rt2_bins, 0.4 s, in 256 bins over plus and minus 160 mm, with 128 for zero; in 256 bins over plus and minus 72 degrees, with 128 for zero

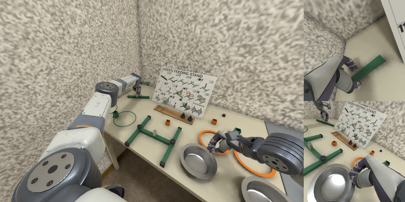R 484 43 941, -17 30 -94, 87 49 0, 0, tips 16 41 123, 24 50 125, 6 49 124, -10 41 61, -21 40 55. L 645 706 884, -9 13 -99, -80 -60 0, 38, tips 15 -20 124, 24 -73 125, 6 -73 125, -10 -40 66, -21 -39 59. Base. Head 42 34. Camera 116 59 1364, 62 56 -55, 67 -74 0

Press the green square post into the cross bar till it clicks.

0 128 128 128 128 128 128 255 128 128 128 128 128 128 128 128 128 128 128 128 128 128 128 128 128 115 128 128 128 154 128 128 128 128 128 128 128 128 128 128 128 128 128 128 128 128 128 128 128 128
